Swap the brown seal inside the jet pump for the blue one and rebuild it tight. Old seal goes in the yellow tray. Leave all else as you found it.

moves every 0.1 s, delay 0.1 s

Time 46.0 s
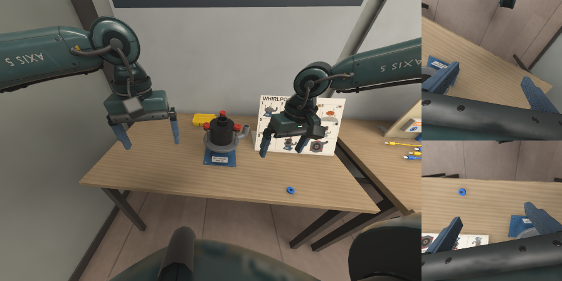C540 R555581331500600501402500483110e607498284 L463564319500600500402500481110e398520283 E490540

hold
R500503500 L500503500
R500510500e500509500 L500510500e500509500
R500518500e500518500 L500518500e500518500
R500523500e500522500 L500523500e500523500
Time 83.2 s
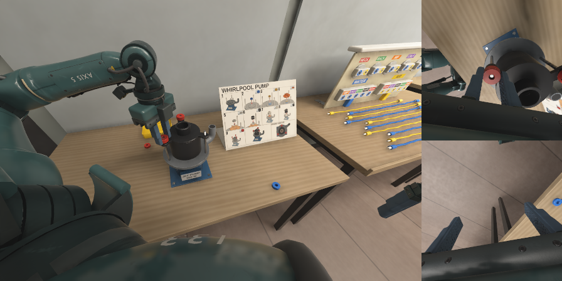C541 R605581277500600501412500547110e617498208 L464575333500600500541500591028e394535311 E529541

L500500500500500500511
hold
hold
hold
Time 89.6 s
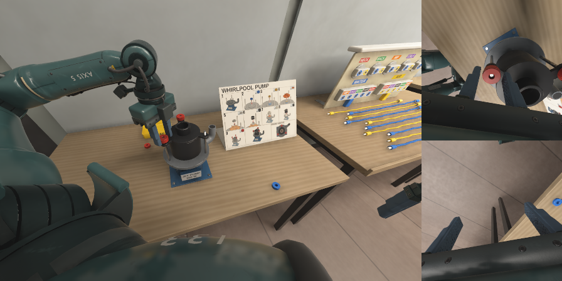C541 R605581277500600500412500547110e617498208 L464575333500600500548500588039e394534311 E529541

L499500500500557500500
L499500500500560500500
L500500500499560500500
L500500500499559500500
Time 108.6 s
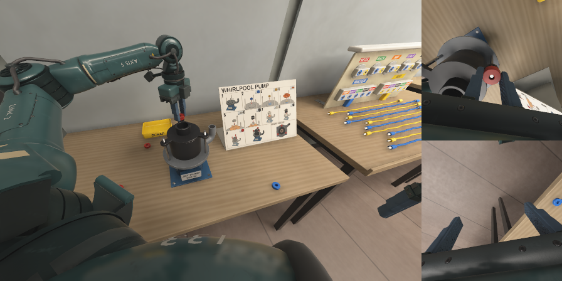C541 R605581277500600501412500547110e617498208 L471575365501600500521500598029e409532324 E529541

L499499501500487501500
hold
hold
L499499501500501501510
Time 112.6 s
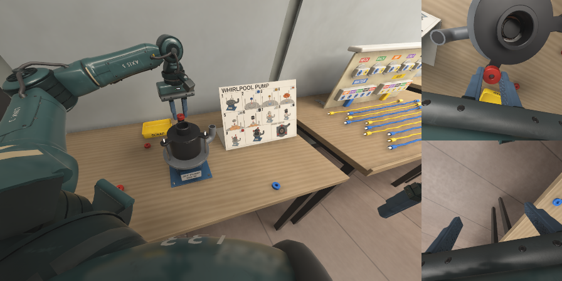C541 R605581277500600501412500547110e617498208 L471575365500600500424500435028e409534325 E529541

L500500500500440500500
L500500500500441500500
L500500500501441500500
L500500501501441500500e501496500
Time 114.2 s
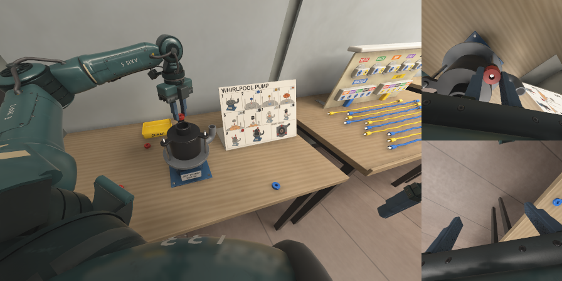C541 R605581277500600500412500547110e617498208 L471574365501600500542500591028e409532325 E529541

L499500501500465500500
hold
L499500501500498501500
hold
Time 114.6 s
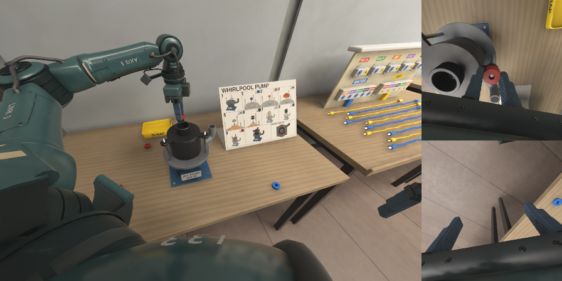C541 R605581277500600501412500547110e617498208 L471574365501600500501500600028e409532325 E529541

hold
L499500501501501500511
hold
hold
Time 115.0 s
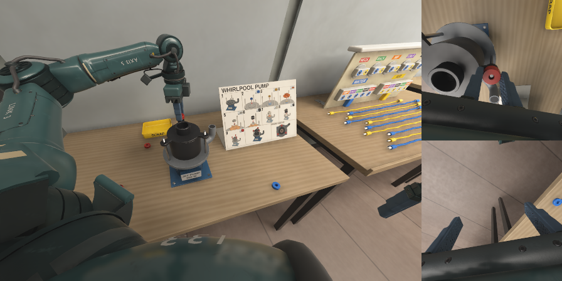C541 R605581277500600501412500547110e617498208 L471574365500600500500500600034e409532325 E529541

hold
L500500499500504500500
L500500500499525500500
L500500500499547500500e500500500
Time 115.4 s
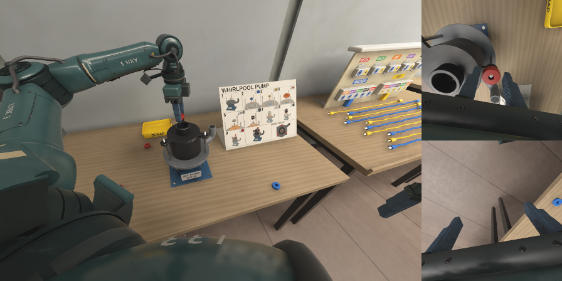C541 R605581277500600501412500547110e617498208 L471574365500600500516500599039e409532325 E529541

L500500500500557500500
L500500500500559500500
L500500500500560501500
L500500500500559500500e500499500
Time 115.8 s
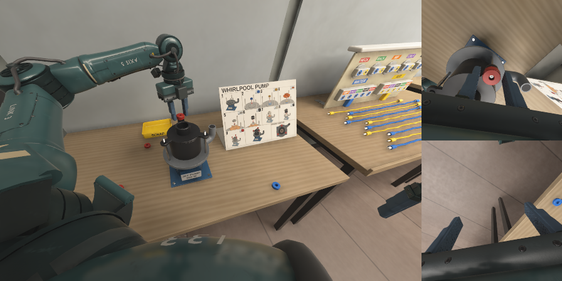C541 R605581277500600501412500547110e617498208 L471574365500600500580500560039e409533325 E529541

L500500500500559500500
L500500500500559500500
L500501500500560500500
L500500500500559500500
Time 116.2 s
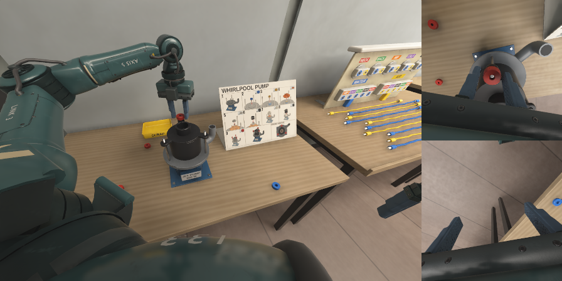C541 R605581277500600500412500547110e617498208 L471575365500600500597500475039e409533325 E529541

L500500500500559500500e499499499
L500500500499558500500
L500500500499559500500
L500500500500560500500
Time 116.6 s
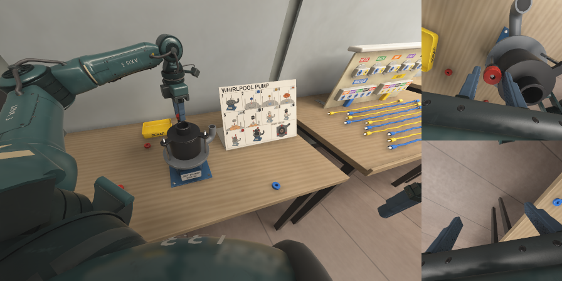C541 R605581277500600500412500547110e617498208 L471574365500600500541499409039e409533325 E529541

L500500500500558500500
L500500500500558500500e500499500
L500500500500560500500
L500500500500560500500
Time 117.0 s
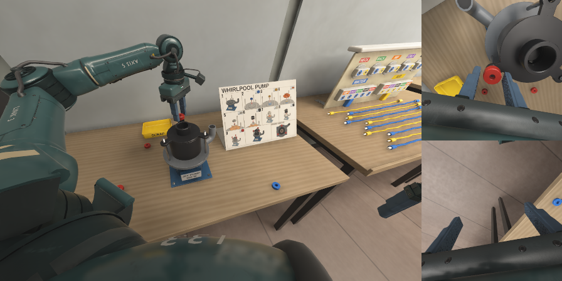C541 R605581277500600501412500547110e617498208 L471575365500600500445500417039e409534325 E529541

L500500500500559501500
L500500500499559501500
L500500500499559500500e500500500
L500501500500555500477
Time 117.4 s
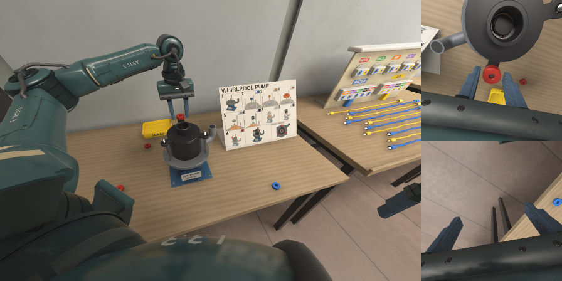C541 R605581277500600500412500547110e617498208 L471575365500600500400500491039e410535325 E529541

L500500500500535500500
hold
hold
L500500500500496500500
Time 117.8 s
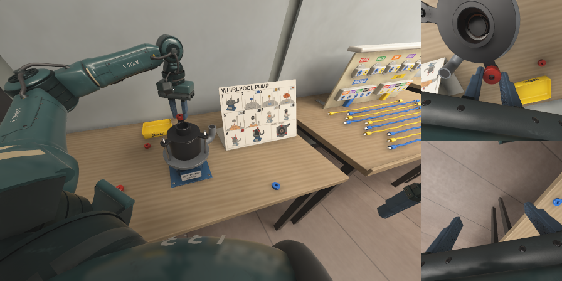C541 R605581277500600500412500547110e617498208 L471575365500600500402500522029e410535326 E529541

L500500500500475500500
L500500500500453500500e499498499
L500500500500442500500
L500500500501441500500
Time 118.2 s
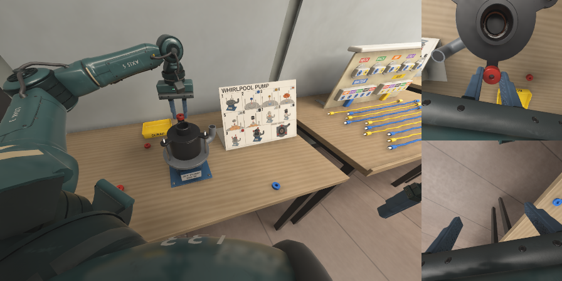C541 R605581277500600500412500547110e617498208 L471575365500600500403500474028e410535325 E529541

L500500500501441500500
L500500500501441500500e498496498
L500500500500441500500
L500500500500441500500
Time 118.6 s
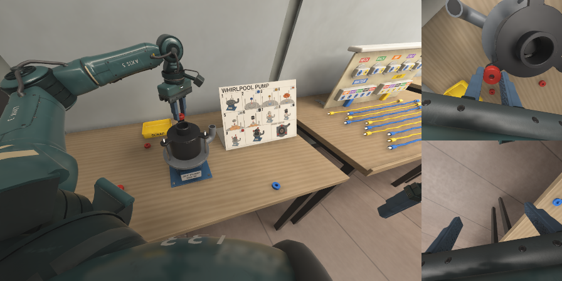C541 R605581277500600500412500547110e617498208 L471574365500600500459500409028e409534325 E529541

L500500500501440500500
L500500501501440500500
L500500501501441500500e499497499
L500500501501441500500
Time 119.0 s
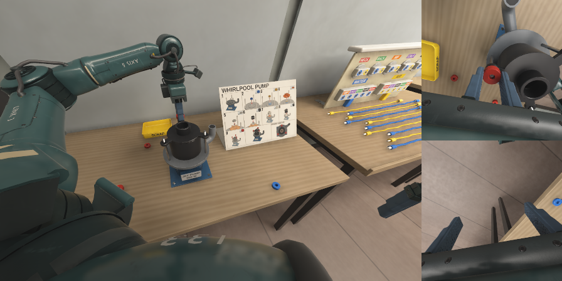C541 R605581277500600501412500547110e617498208 L471575365500600499556499417028e409534325 E529541

L500500501501441500500
L500500501501440501500
L500500501501441501500e501497500
L500500501501441501500
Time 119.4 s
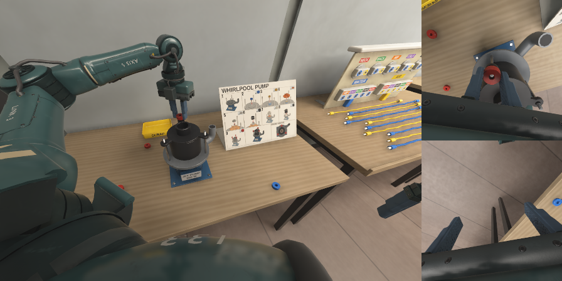C541 R605581277500600500412500547110e617498208 L471574365501600499600499491028e409533325 E529541

L500500501501441501500
L499500501501440501500
L499500501501441501500e501496500
L499500501501441501500
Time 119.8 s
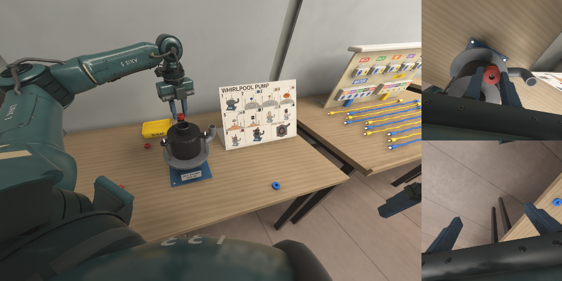C541 R605581277500600501412500547110e617498208 L471574365501600500569500572028e409532325 E529541

L499500501500441501500
L499500501500444500500
L499500501500466500500
L499500501500488501500
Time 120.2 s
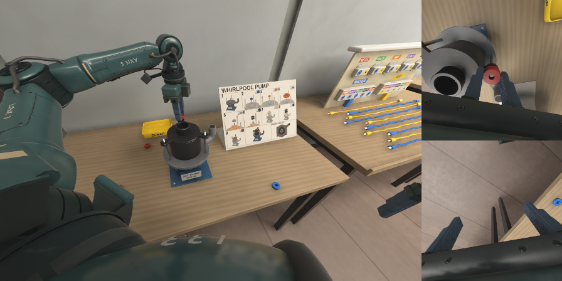C541 R605581277500600501412500547110e617498208 L471574365501600500503500600028e409532325 E529541

hold
hold
L499500501500500500511
hold
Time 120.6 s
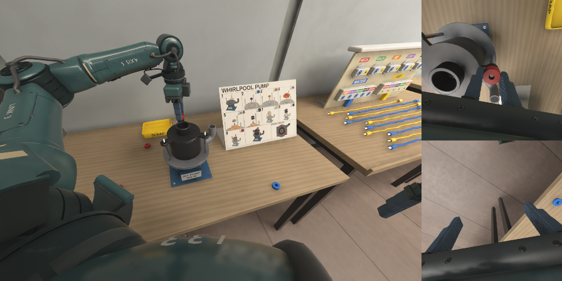C541 R605581277500600501412500547110e617498208 L471574365500600500500500600031e409532325 E529541

hold
hold
L500500499500504500500
L500500500500525500500e501496500
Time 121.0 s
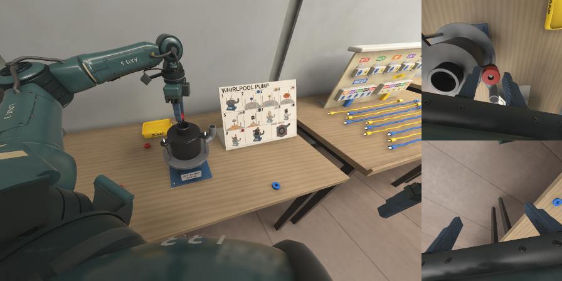C541 R605581277500600500412500547110e617498208 L471574365500600500503500600039e409532325 E529541

L500500500500547500500
L500499500500557500500
L500500500500559501500
L500500500500560501500
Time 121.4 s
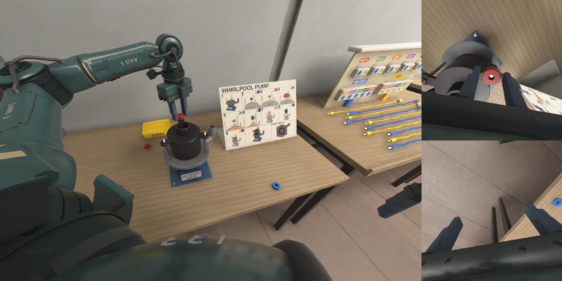C541 R605581277500600500412500547110e617498208 L471574365500600500573500568039e409532325 E529541

L500500500499559500500
L500500500499560500500e500500500
L500500500500560500500
L501500500500559500500
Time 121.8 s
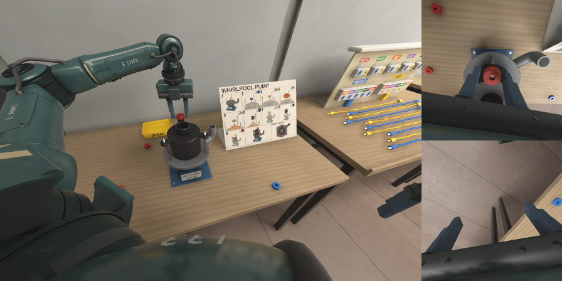C541 R605581277500600500412500547110e617498208 L471574365500600500599500485039e409533325 E529541

L500501500500559500500
L500500500500559500500
L499500500499559500500e500500500
L500500500499560500500
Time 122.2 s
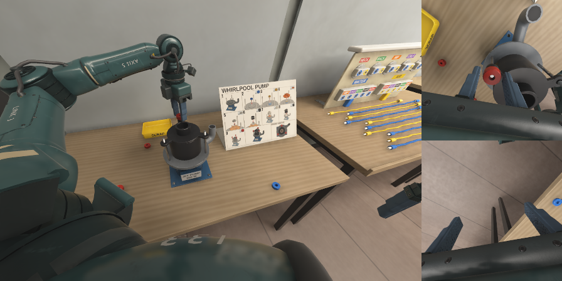C541 R605581277500600501412500547110e617498208 L471575365500600500550500414039e409534325 E529541

L500500500500558500500
L500500500500559500500
L500500500499559500500e499498499
L500500500499559500500
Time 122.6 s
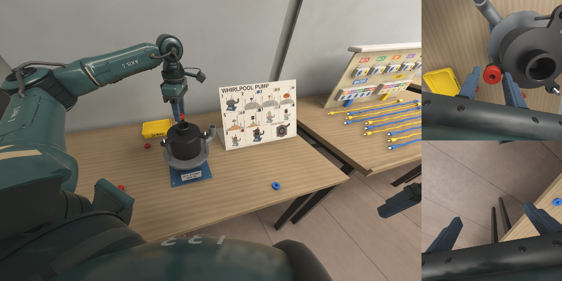C541 R605581277500600500412500547110e617498208 L471575365500600500464500407039e410534325 E529541

L500500500500558500500
L500500500500559500500
L500500500500560500500
L500500500500559500500
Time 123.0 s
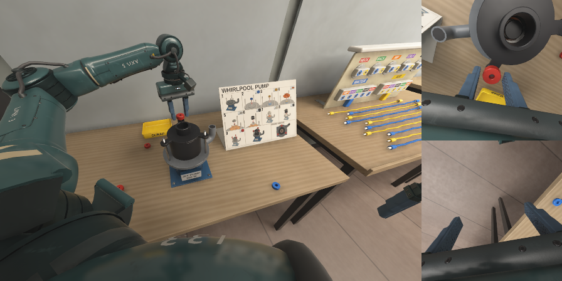C541 R605581277500600500412500547110e617498208 L471574365500600500409500459039e409535325 E529541

L500500500500555500477e499498499
L500500500500534500500
L500500500500513500500
hold
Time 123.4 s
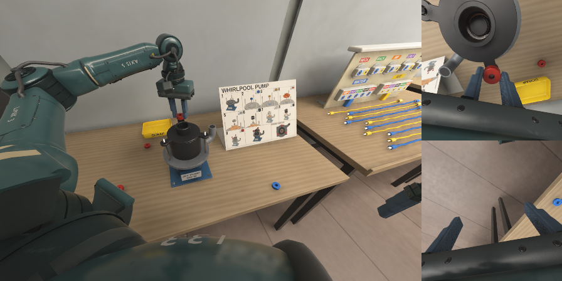C541 R605581277500600500412500547110e617498208 L471574365501600500402500522029e409535325 E529541

L500500500500495501500
L500500500500474501500
L500500500500453500500
L500500500500444500500
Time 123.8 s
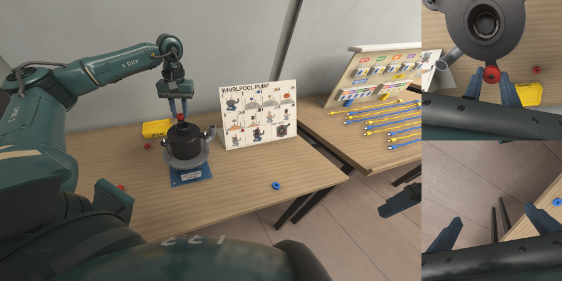C541 R605581277500600501412500547110e617498208 L471574365500600500400500495029e410535325 E529541

L500499500500441500500
L500499500500441500500e501496500
L500499500500442500500
L500499500500441500500
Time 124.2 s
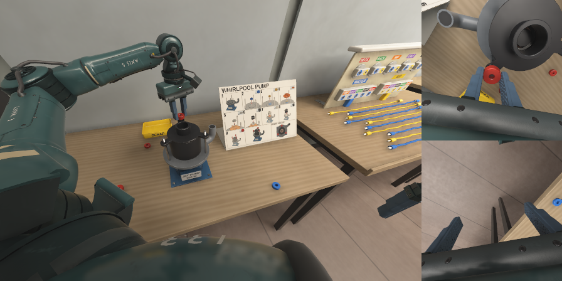C541 R605581277500600500412500547110e617498208 L471574365500600500440500420029e410534325 E529541

L500499500501441500500
L500498500501441500500
L501498501501440500500e501496500
L501498501501441500500
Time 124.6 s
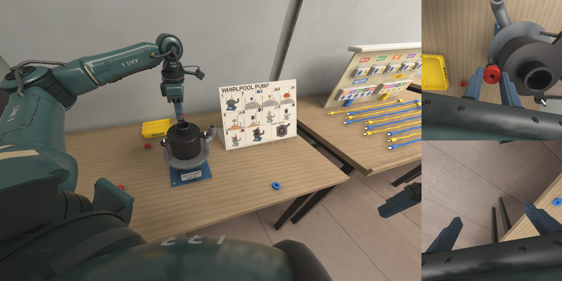C541 R605581277500600500412500547110e617498208 L471574365500600499525499403029e409534325 E529541

L500498501501441500500
L500498501501441500500
L500498501501440500500e501496500
L500497501501441500500
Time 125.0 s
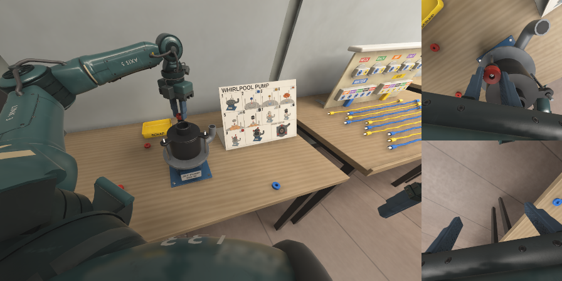C541 R605581277500600501412500547110e617498208 L471574365501600499595499469029e409533325 E529541

L500497502501440501500
L500497502501441501500
L500497502501441501500e500495499
L499497502501441501500
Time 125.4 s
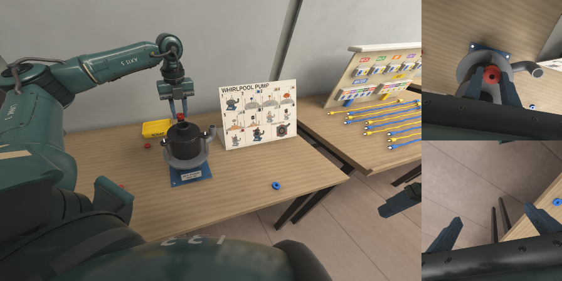C541 R605581277500600500412500547110e617498208 L471574365501600499589500545029e409533325 E529541

L499496501501440501500
L499497501501441501500
L499499501501445501500
L499500501500466500500
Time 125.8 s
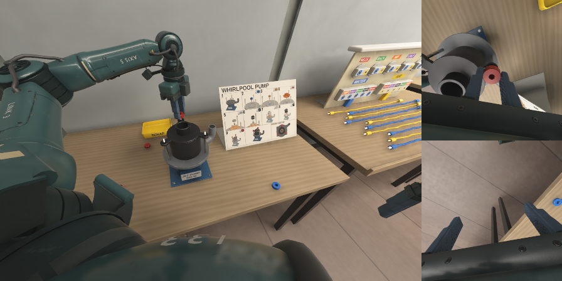C541 R605581277500600501412500547110e617498208 L471573365500600500512500599029e409531325 E529541

L499500501500487500500
hold
hold
L499492500500502500500
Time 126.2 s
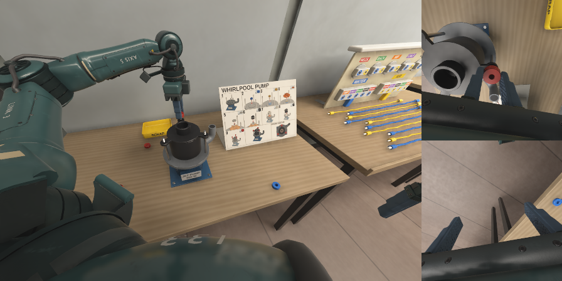C541 R605581277500600501412500547110e617498208 L471573365500600500500500600029e409531325 E529541

L497485502500504500500
L486489507500512501500
L475501513500520501500e490500493
L465518519500524500500
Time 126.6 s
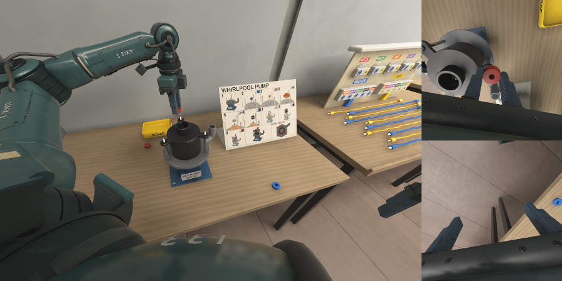C541 R605581277500600501412500547110e617498208 L465569368500600500518500598029e408531323 E529541

L459532522500524500500
L459543521500524500500
L461549519500525500500
L467554517500525500500
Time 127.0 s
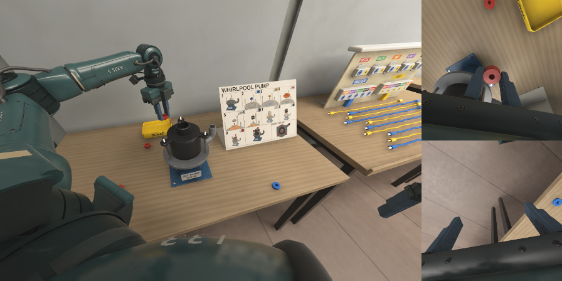C541 R605581277500600501412500547110e617498208 L450584376500600500548500588029e402536320 E529541

L473557514501525500500
L479560511501525500500
L484560508500524500500
L490556505500525500500e506510506
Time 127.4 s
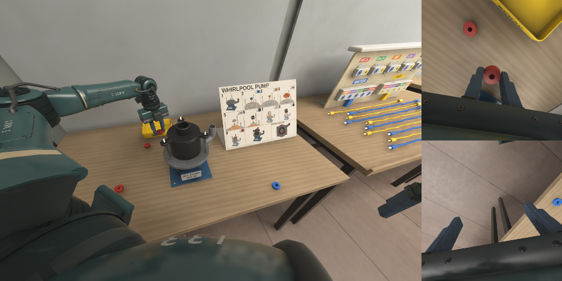C541 R605581277500600501412500547110e617498208 L438613382500600499579500561029e401544319 E529541

L496546503501524500500e507507506
L499532501501516500500
L500520499500507500500
L500509499
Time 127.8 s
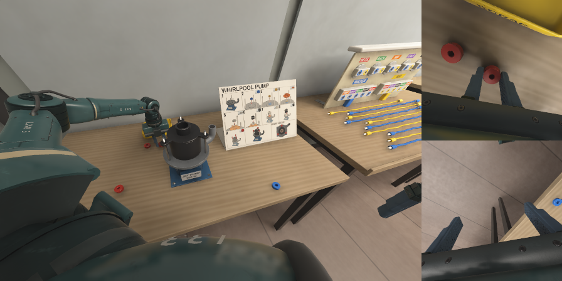C541 R605581277500600501412500547110e617498208 L437628383500600500592500540029e403547321 E529541

L500505500
hold
hold
L500503500
L500501500500500500515
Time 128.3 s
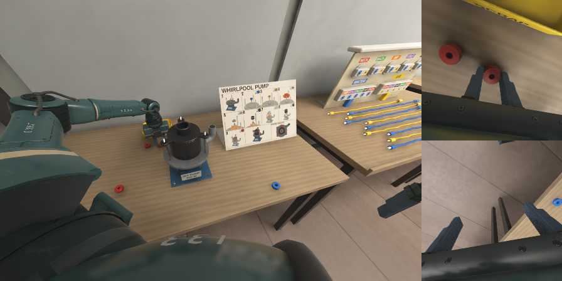C541 R605581277500600501412500547110e617498208 L436628383500600500592500539029e403547321 E529541

hold
hold
hold
L501497500500500500522
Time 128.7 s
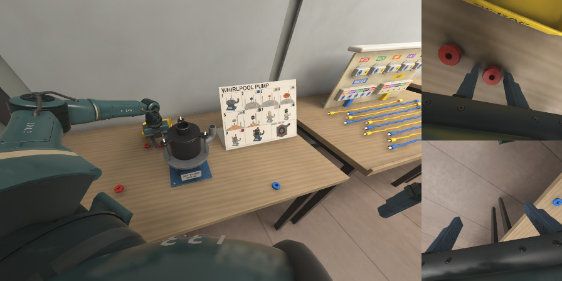C541 R605581277500600501412500547110e617498208 L436628383500600500592500539044e403547321 E529541

L500486500500501500500
L500471500500504500500
L502456498500511500500
L504447496500518500500
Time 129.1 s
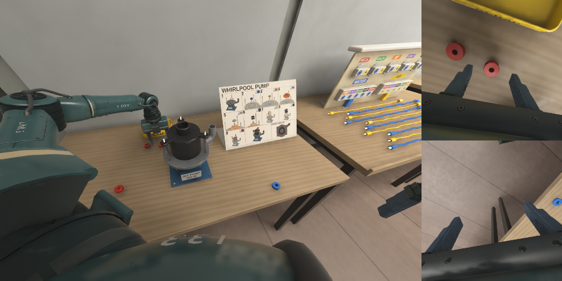C541 R605581277500600501412500547110e617498208 L437619382500600500594500535066e402545320 E529541

L508440493499521500500
L512439489499521500500
L518441484500521500500
L523444480500521500500e501487500
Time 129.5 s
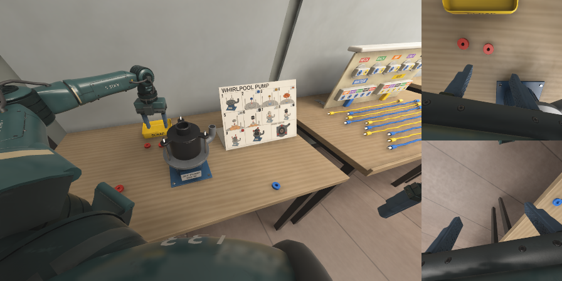C541 R605581277500600500412500547110e617498208 L442590377501600501600499500066e398540316 E529541

L528449475499520501500e505485503
L532454471499520501500
L536461467499521500500
L540467464499521499500
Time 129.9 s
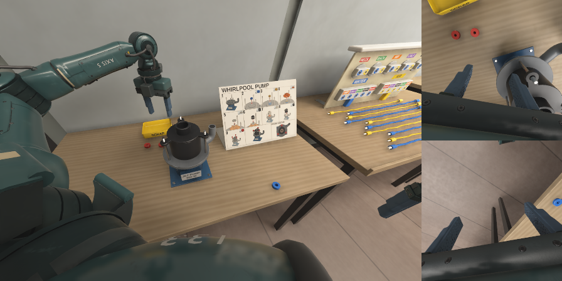C541 R605581277500600500412500547110e617498208 L456569365500600501595500468066e401534318 E529541

L543476462499521500500
L543485462499521500500
L535498468499521500500
L524507478499519499500e508495505
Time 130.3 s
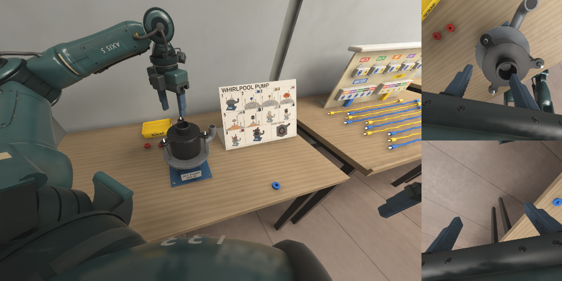C541 R605581277500600501412500547110e617498208 L473562350499600500580501440066e407530323 E529541

L513508489499512499500
L505503497
L501501500500500500500
L500500500
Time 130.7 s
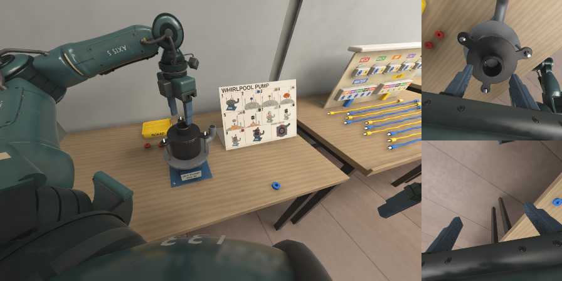C541 R605581277500600500412500547110e617498208 L477564347500600500573500432066e408529323 E529541

L500502500
L500511500
L500522500
L500525500
L500521500500500500477
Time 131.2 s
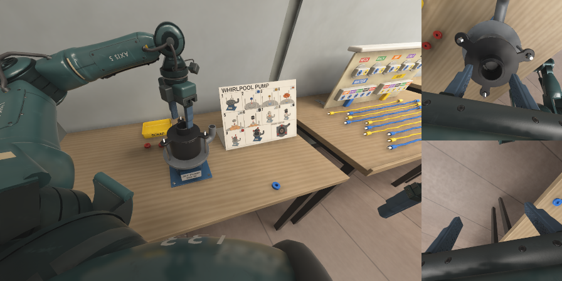C541 R605581277500600500412500547110e617498208 L477571347500600500573500432066e407532323 E529541

L500511500
hold
L500501500
hold
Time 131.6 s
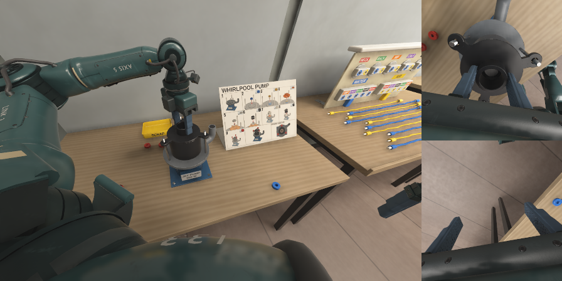C541 R605581277500600501412500547110e617498208 L477575347500600500573500432049e407533323 E529541

hold
L500499500500500500493
L500494500500500500504
L500486500
L501475500
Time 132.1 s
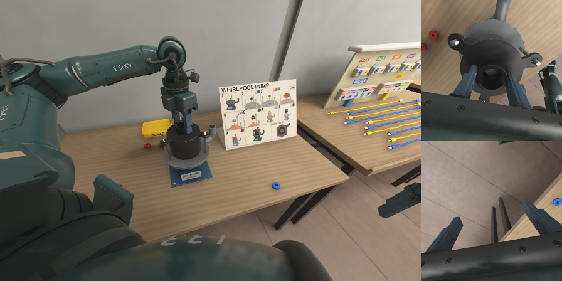C541 R605581277500600500412500547110e617498208 L477572347500600500573500432049e407532323 E529541

L501466500
L500457500
L500452500e508481501
L498454500e507479499
